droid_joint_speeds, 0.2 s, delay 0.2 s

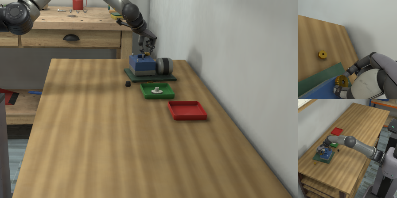R joints 142 33 -84 95 88 -44 -84, 202 -656 89, 0 1 -100, 57 -82 -1, 10, tips 14 24 104, 13 56 105, 5 38 53, -8 36 47. Torso joints 713. Base. Camera -1640 -605 549, 94 -4 -34, -2 -100 4

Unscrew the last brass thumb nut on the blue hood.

[0.08, 0.78, 0.05, -1.43, -0.80, -1.33, -0.89, 1.00, 0.000, 0.000, 0.000, 0.000, 0.000, 0.000, 0.000, 0.000, 0.000, 0.000, 0.000, 0.000, 0.003, 0.000, 0.000, 0.00]
